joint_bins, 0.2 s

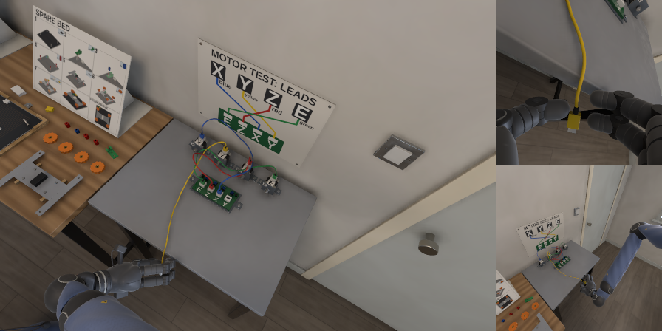R joints 64 48 -127 118 9 -94 167, 604 -334 -22, 65 -45 -61, 6 -77 63, 22, tips 0 -23 158, 15 22 160, -15 21 160. Torso joints 893. Base. Camera 493 -522 838, 54 12 -83, 43 -89 15

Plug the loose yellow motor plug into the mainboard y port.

108 135 157 129 135 128 108 38 128 128 128 128 128 128 128 128 128 128 128 128 128
